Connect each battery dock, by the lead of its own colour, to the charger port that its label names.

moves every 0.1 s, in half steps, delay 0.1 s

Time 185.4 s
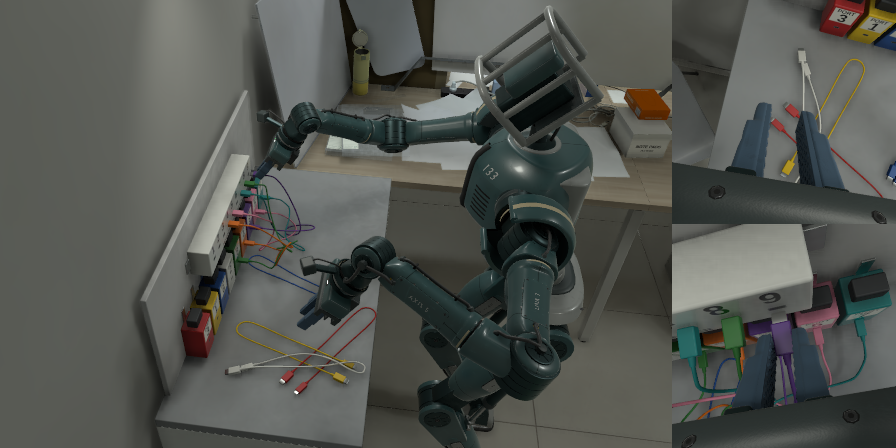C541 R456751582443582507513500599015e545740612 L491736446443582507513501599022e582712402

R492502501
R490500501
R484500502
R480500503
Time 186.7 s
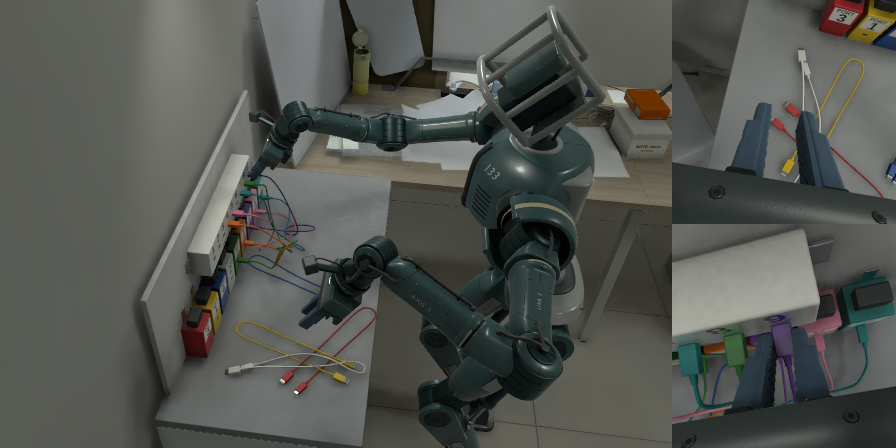C541 R453751582446584507513500599015e544736609 L492736446443582507513501599022e582712402

R498500502
R500500500
R500500500501500504510
R500498500500500502507
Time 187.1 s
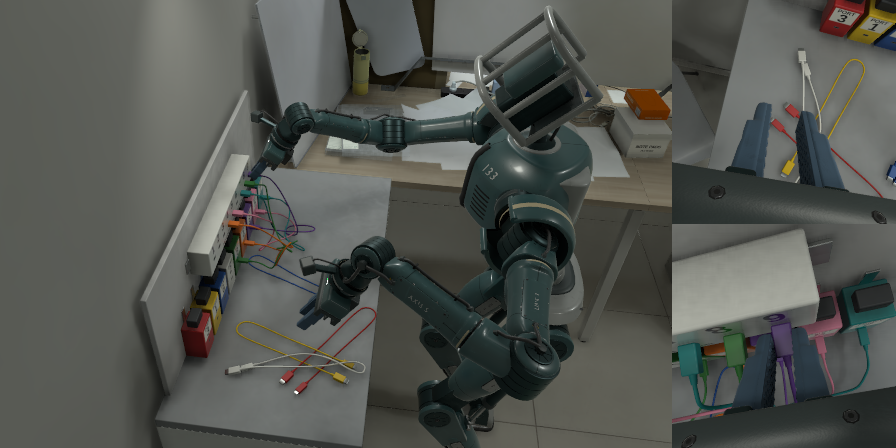C541 R453751582444582507513500599016e544738610 L491736446443582507513501599022e582712402

hold
hold
hold
hold
R510486499e501492510 L502508516502504500500
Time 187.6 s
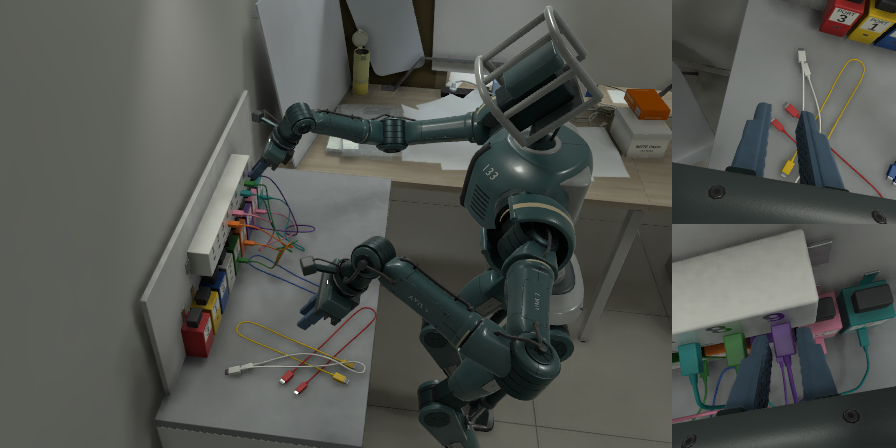C541 R453751582443582507513500599022e545738611 L491736446443582507513501599022e582712402

R526472499 L506518531502510500500
R549458502 L507524541500520500500
R568456511 L507526541500530500500
R577464536 L507522537500536500500
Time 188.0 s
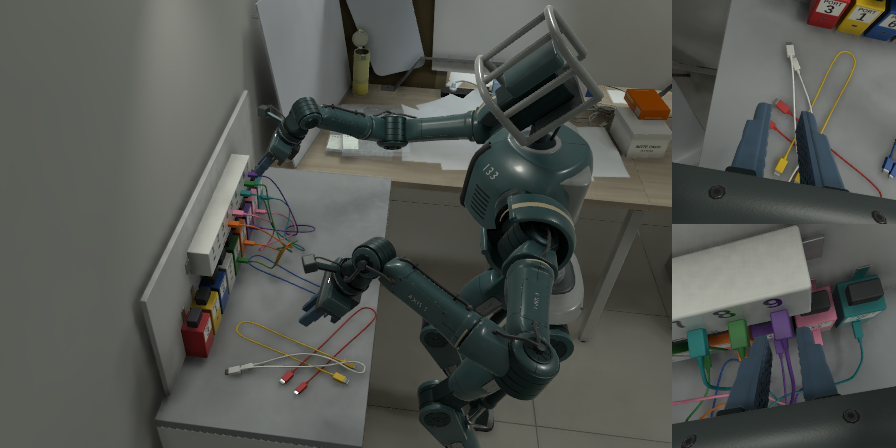C541 R459746582443582507513500599022e546738614 L492739451444582512520500598022e582711402

R581480562 L506518531500538500500
R577490579 L506516528500538500500
R570494586 L503516526500538500500
R566494588e557508577 L505516526500540498500
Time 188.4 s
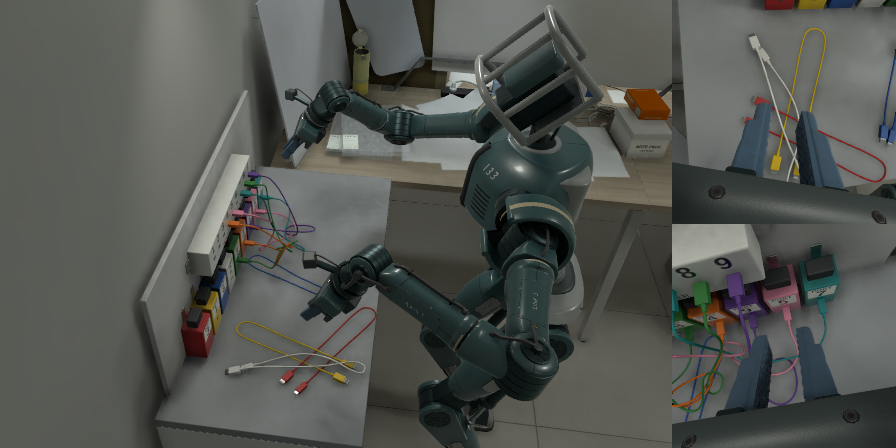C541 R477740595442581507513500599022e556743631 L493744459450582528549500587022e581712402

R566494588e566492586 L505514526502540498500
R566494588e574484587 L505514526502538500500
R566496588e581478582 L505516526500538500500
R568494588e589476575 L503516526500538500500
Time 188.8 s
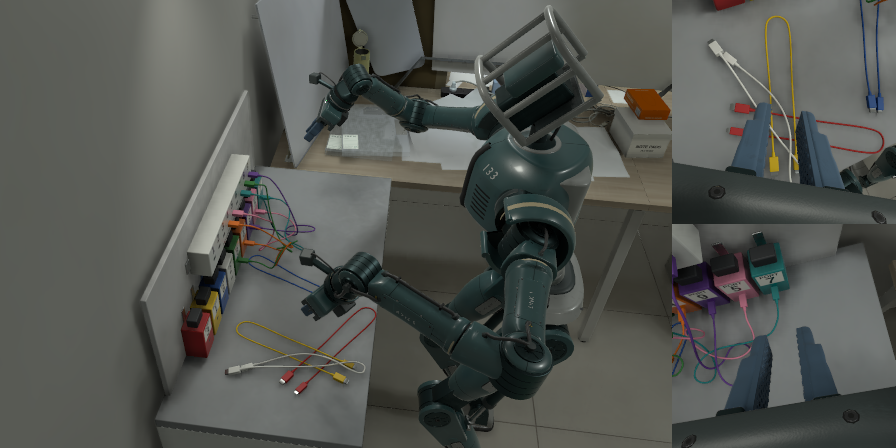C541 R491739614443582507513500599022e571740649 L494747464460582541572500570022e579712403

R568494588e593482564 L503514526500538500500
R566494586502500498500e592478555 L505514526500538500500
R564494586e599476550 L505516526500540500500
R561494583 L505514524500538500500
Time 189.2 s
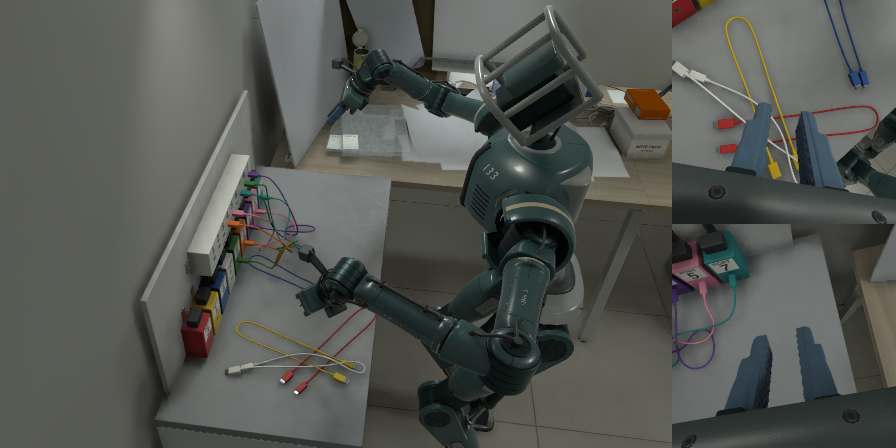C541 R504738630443582508513500599022e587737659 L495750469472582550587500550022e575711404

R559496577 L505516524500538500500e470488514
R546496561 L503514526500538500500
R532496542 L503514526500538500500
R515498520 L505516526500538500500
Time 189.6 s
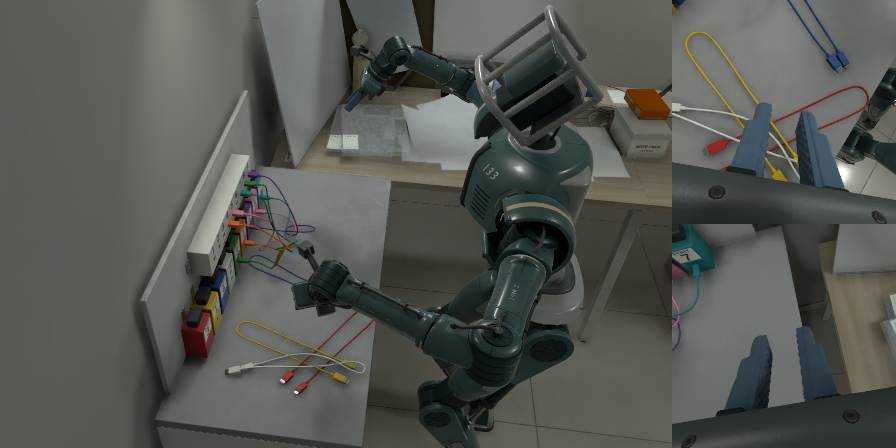C541 R516736646443582508513500599022e608729666 L496753475487582555597500523022e568709407

R505500507 L505516524502538500500
L505516524500538500500
L503514526500538500500
L503514526500538500500
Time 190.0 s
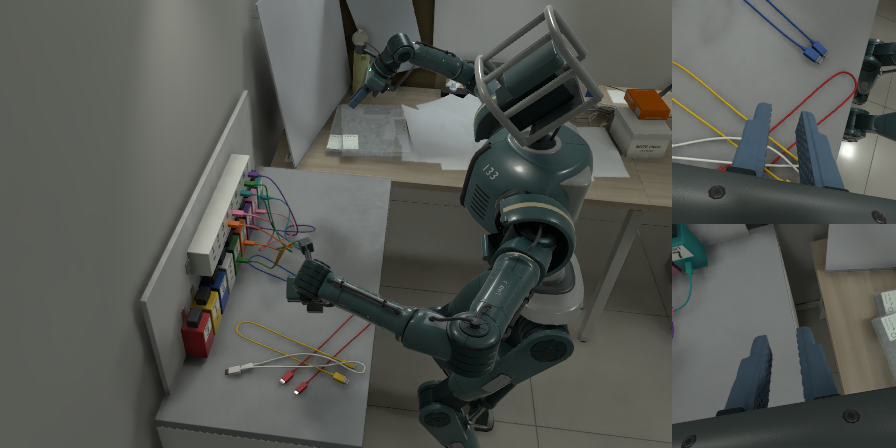C541 R518736649443582508513500599022e612726667 L497757481505582557600500492022e558709412

L505516526500538500500
L505516526500538500500e460500531
L505514526500538500500e460498533
L503514524500538500500e460502535
